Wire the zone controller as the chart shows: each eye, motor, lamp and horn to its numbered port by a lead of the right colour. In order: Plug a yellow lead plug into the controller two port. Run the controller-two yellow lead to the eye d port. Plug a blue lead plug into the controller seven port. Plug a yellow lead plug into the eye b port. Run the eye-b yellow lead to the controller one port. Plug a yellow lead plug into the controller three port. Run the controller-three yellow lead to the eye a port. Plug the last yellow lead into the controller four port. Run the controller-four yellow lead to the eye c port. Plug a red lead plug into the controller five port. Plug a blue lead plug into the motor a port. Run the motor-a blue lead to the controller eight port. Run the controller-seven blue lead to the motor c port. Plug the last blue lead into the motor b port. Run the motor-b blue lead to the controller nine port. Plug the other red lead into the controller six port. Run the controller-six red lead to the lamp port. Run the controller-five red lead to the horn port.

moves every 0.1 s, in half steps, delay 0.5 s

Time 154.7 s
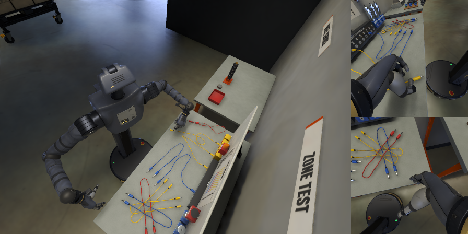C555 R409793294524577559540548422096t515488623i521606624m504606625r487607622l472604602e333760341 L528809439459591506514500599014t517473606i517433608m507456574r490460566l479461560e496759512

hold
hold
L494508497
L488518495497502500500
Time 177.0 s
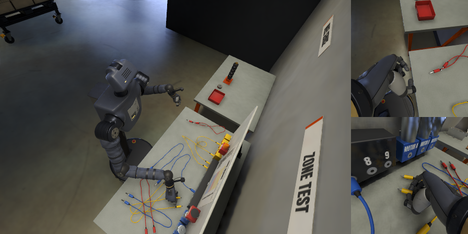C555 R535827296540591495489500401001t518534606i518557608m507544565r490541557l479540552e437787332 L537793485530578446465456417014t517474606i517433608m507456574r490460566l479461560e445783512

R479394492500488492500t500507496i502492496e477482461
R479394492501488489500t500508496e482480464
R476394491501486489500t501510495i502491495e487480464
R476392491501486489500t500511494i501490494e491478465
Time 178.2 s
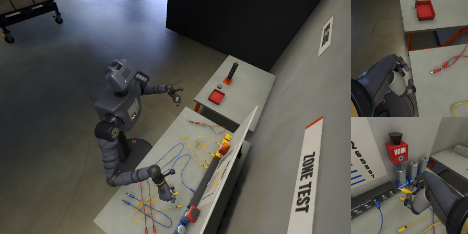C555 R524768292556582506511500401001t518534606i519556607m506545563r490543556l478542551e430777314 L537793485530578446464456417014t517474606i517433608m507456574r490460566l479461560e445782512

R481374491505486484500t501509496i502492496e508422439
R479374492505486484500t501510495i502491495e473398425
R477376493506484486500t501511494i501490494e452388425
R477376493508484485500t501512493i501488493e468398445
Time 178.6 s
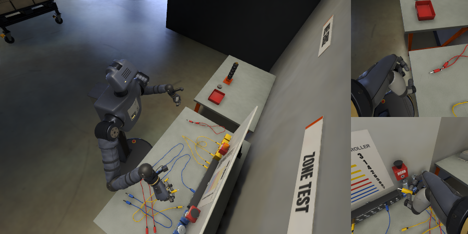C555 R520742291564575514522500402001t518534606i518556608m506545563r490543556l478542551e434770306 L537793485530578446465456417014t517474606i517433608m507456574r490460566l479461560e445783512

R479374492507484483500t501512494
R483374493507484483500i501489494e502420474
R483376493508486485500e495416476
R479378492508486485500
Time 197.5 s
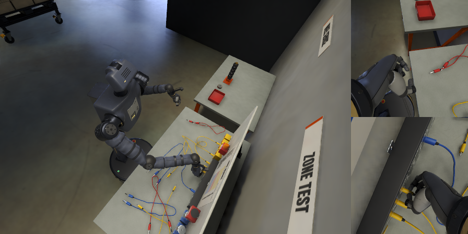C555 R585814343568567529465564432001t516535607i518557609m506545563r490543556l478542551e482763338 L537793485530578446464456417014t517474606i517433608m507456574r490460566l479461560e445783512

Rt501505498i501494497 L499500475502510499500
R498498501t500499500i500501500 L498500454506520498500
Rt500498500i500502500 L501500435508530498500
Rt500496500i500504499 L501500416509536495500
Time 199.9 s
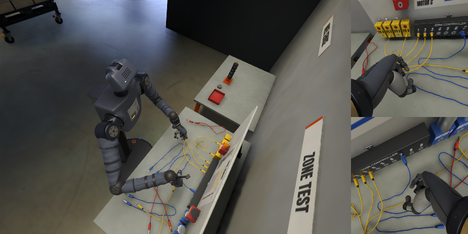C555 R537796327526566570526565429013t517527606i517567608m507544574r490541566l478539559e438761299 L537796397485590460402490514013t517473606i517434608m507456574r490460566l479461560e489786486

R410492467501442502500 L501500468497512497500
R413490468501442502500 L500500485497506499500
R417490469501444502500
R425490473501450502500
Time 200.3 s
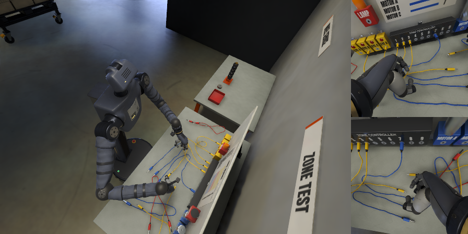C555 R515796319491565575554566448013t517527606i517567608m507544574r490541566l478539559e425752292 L538797378480591465409497542013t517473606i517434608m507456574r490460566l479461560e497783475

R436490476501458502500 L501500502500500500500
R453492483501468502500
R472494490500480500500
R486498496500490500500
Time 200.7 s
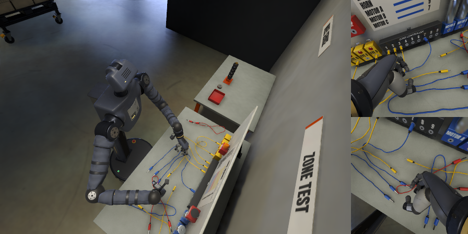C555 R495795312460565565570567476013t517527606i517567608m507544574r490541566l478539559e416744288 L538797370479591466415500552013t517473606i517434608m507456574r490460566l479461560e500782471

hold
R500500500
hold
B500500499
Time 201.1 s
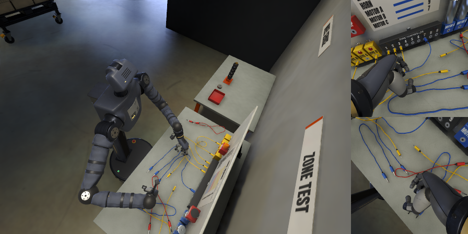C555 R480793306442564550573568498013t517527606i517567608m507544574r490541566l478539559e411737286 L538797370479591465415500552013t517473606i517434608m507456574r490460566l479461560e500782471

B500500490
B500500474
R497500499 L499498498 B500500455
L496498495 B500500443
R495500498 B500500437
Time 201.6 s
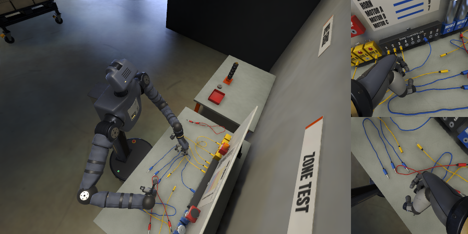C555 R478792306440564547573568502013t517527606i517567608m507544574r490541566l478539559e411736286 L538797370479591465415500552013t517473606i517434608m507456574r490460566l479461560e500782471

B500500439
B500500448
B500500464
L504500502 B500500483
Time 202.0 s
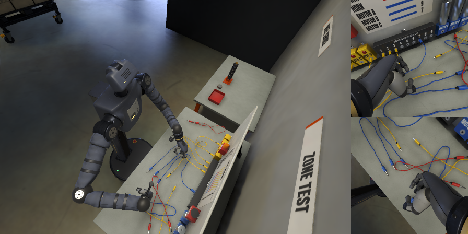C555 R470792302443564551573568496013t517527606i517567608m507544574r490541566l478539559e401736287 L534797363476591467418500558013t517473606i517434608m507456574r490460566l479461560e503782465

R504500502 L504500502
R506500501
hold
hold
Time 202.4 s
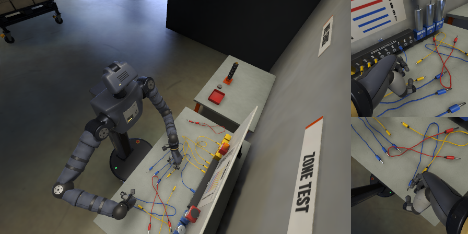C555 R448792295453564560572568484013t517527606i517567608m507544574r490541566l478539559e377736293 L521797343471591472430500571013t517473606i517434608m507456574r490460566l479461560e509782450

hold
L500508500e505498504
L501520502e507498510
L504538502e500502512
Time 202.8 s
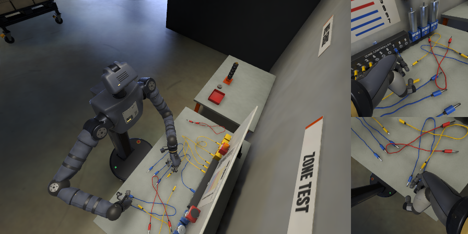C555 R444792295455564562571568481013t517527606i517567608m507544574r490541566l478539559e374736294 L519797341470591473432500573013t517473606i517434608m507456574r490460566l479461560e510782448

L504552502e490508514
L503562501e484510513
L501564502e483510511
L501554502e487508509
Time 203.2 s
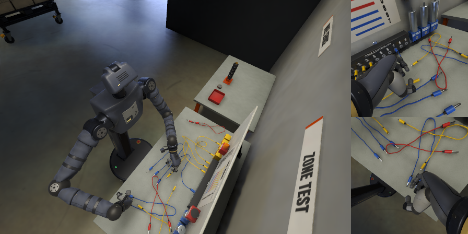C555 R445792295455564562571568482013t517527606i517567608m507544574r490541566l478539559e374736294 L519797341470591472432500573013t517473606i517434608m507456574r490460566l479461560e510781448

L501542502e490506507
L500526500
L500512500
L500504500
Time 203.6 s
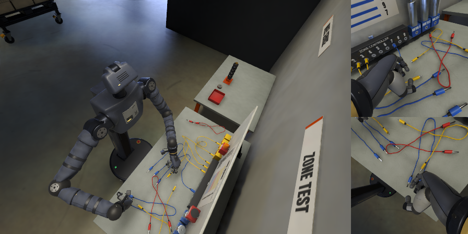C555 R445792295455564562571568482013t517527606i517567608m507544574r490541566l478539559e374736294 L520808341470591473432500573013t517473606i517434608m507456574r490460566l479461560e509782451

hold
L500500500
hold
L502500499
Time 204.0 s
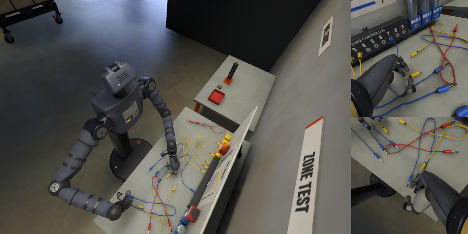C555 R445792295455564562571568482013t517527606i517567608m507544574r490541566l478539559e374736294 L520817341470591473432500573013t517473606i517434608m507456574r490460566l479461560e507784452

L501508494500498500500
L501516487500496500500
L500528481500496500500
L503534479500494500500
L502534484
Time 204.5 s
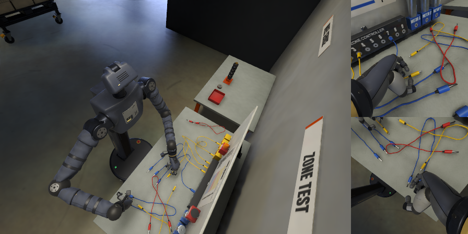C555 R445792295455564562571568482013t517527606i517567608m507544574r490541566l478539559e374736294 L520818341470591472432500573013t517473606i517434608m507456574r490460566l479461560e507784452

L501532494
L499526498
L500516500
L501508502
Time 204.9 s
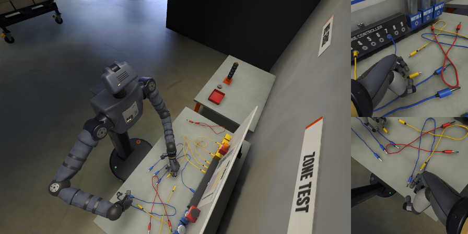C555 R445792295455564562571568482013t517527606i517567608m507544574r490541566l478539559e374736294 L520822338471591472430500572013t517473606i517434608m507456574r490460566l479461560e505784449

hold
hold
Lt500497500i500504500
Lt500496500i500505500
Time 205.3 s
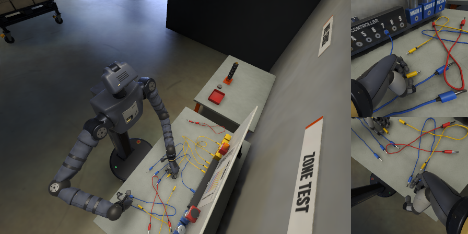C555 R445792295455564562571568482013t517527606i517567608m507544574r490541566l478539559e374736294 L521828336471591471429500571013t517473606i517434608m507456574r490460566l479461560e503785447

hold
Lt500496500i501505500
Li501505500
Lt500497500i501505500
Lt500497500i501505500
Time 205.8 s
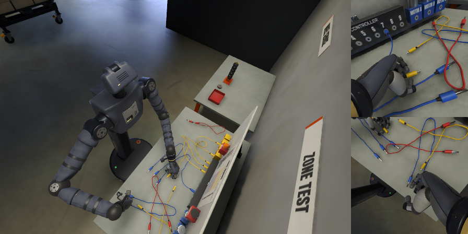C555 R445792295455564562571568482013t517527606i517567608m507544574r490541566l478539559e374736294 L521828336471591471429500571011t517472606i517435608m507456574r490460566l479461560e503785447

Lt500496500i500501500
Lt500496498i500504498l500500499
Lt500491496i501509495m500500497r500500497l500500497
Lt501488494i502513493l501500497
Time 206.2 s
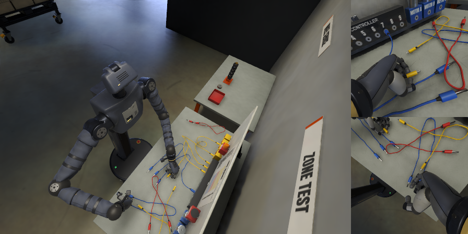C555 R445792295455564562571568482013t517527606i517567608m507544574r490541566l478539559e374736294 L521828336471591471429500571005t518469607i519441608m507456574r490460566l479461560e503785447

L500502500m500500497r500500497
Lm500500497r500500497l501499497
Lt501488494m500500497
Lm500500497r500500497
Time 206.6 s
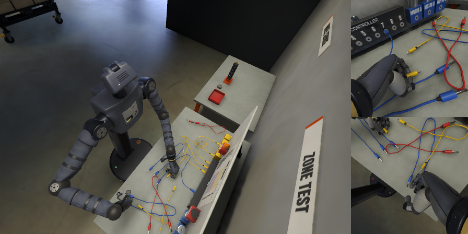C555 R445792295455564562571568482013t517527606i517567608m507544574r490541566l478539559e374736294 L521828336471591471429500571002t518467606i518443608m507456574r490460566l479461559e503785447

Lm500500497r500500497l500500498
hold
L501500502t502488494m500500497r500499497l500500498
L501492502
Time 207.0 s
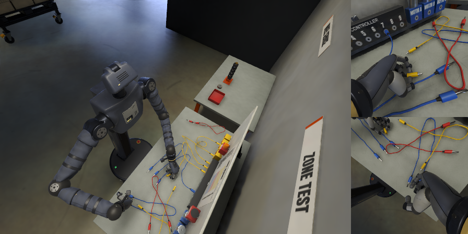C555 R445792295455564562571568482013t517527606i517567608m507544574r490541566l478539559e374736294 L521828336471591471429500571000t517466606i524445608m507456569r490460562l479461556e503785447

L504480502500498500500t502490495i496510495m500499498l500499498
L509464506500496500500t502493497i495506497m500499498r499499499
L516454518500490500500t503495497i497506497
L530446531501484502500r499499499l500499499
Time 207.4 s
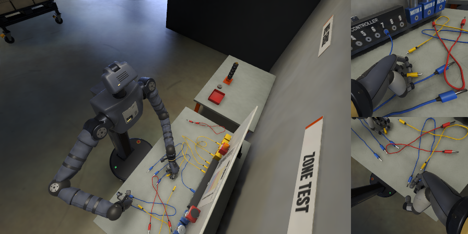C555 R445792295455564562571568482013t517527606i517567608m507544574r490541566l478539559e374736294 L521828336471591471429500571000t517466606i525445608m507456566r490460559l479460553e503785447

L542442542500476504500t501494497r500498499
L554442553500470504500t500493496i501508495l500499500e514496529
L559444557502468506500t501492496i502509495
L562444560502466506500t501490495i502510494
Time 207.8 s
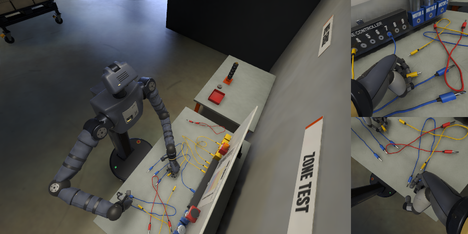C555 R445792295455564562571568482013t517527606i517567608m507544574r490541566l478539559e374736294 L522823337472591471427500569001t516466607i518444609m507455563r490459557l479459551e503785448

L562446562502466506500t502489494i502511493
L562452562500466504500t502488494i501512493
L563462564500464504500t502487493i502513492
L567472566502462506500
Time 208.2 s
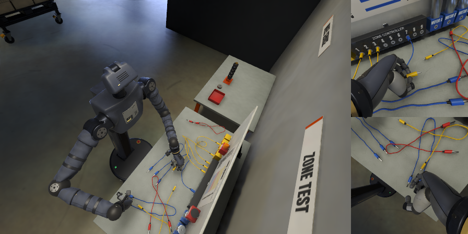C555 R445792295455564562571568482013t517527606i517567608m507544574r490541566l478539559e374736294 L532811347476591466416497554001t517466607i518444609m507455563r490457556l478458551e505785453

L571484569502462506500e510494522
L572494570499460506500t502489495i502511494e509496525
L572498570499460506500t502490495i502510494e505498523
L572500570499460506500t501494497i501506496e504498517
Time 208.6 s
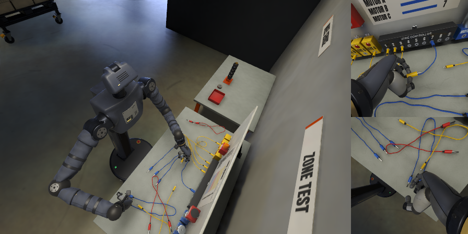C555 R445792295455564562571568482013t517527606i517567608m507544574r490541566l478539559e374736294 L545800360481590461405494531001t517466607i520445609m507455563r490457556l478458551e507784459

L572500570499460506500e503496515
L570500571499458506500e505496511
L570502571496458505500e507494510
L572504570496460505500
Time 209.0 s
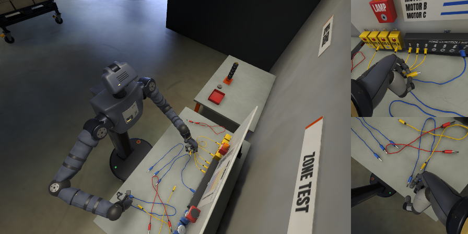C555 R445792295455564562571568482013t517527606i517567608m507544574r490541566l478539559e374736294 L561797374489589456401489502001t517466607i519445609m507455563r490457556l478458551e509783464

L571508569498458504500
L568514565498456504500
L563522561498456504500i502508496
L561528558499456503500t501492496
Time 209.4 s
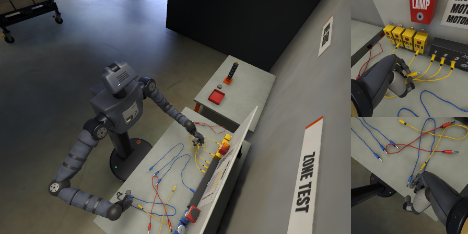C555 R445792295455564562571568482013t517527606i517567608m507544574r490541566l478539559e374736294 L576797389499588453405485473001t517466607i518444608m507455563r490457556l478458551e510782467

L560534559499456503500t501491496i502510495
L560538559498454504500t501490495i501511494e518490484
L559536555498454504500t501489494i501512493
L559536550499458503500t502487493i502513492
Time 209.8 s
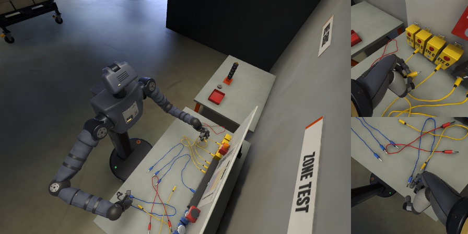C555 R445792295455564562571568482013t517527606i517567608m507544574r490541566l478539559e374736294 L592799404511587452418480446001t517466607i519444608m507455563r490457556l478458551e511781467

L556534538498464501500
L553532523498472501500
L546524508498482501500
L536516496500492500500
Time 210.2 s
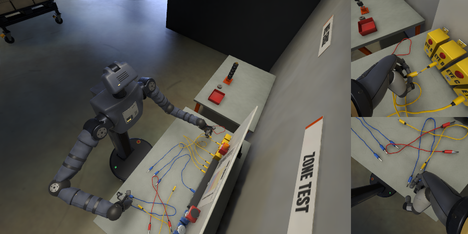C555 R445792295455564562571568482013t517527606i517567608m507544574r490541566l478539559e374736294 L605807416523587456441477422001t517466607i519445609m507455563r490457556l478458551e514780464

L522510490
L512504492
L505500497t501491496i501509495
L502498499500498500500t501494497i501506496
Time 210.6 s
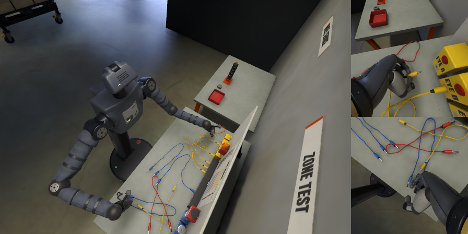C555 R445792295455564562571568482013t517527606i517567608m507544574r490541566l478539559e374736294 L617814423532587462462475411001t517466607i519445609m507455563r490457556l478458551e520776457

hold
hold
hold
hold
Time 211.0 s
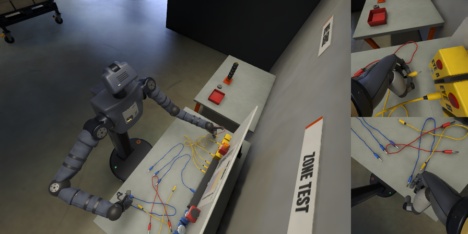C555 R445792295455564562571568482013t517527606i517567608m507544574r490541566l478539559e374736294 L622816422533587462464475410001t517466607i519445609m507455563r490457556l478458551e524772453

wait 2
L506498498500506500500
L514498496500512500500
L521496491501518502500
L526494488501522502500
L526494488501518502500
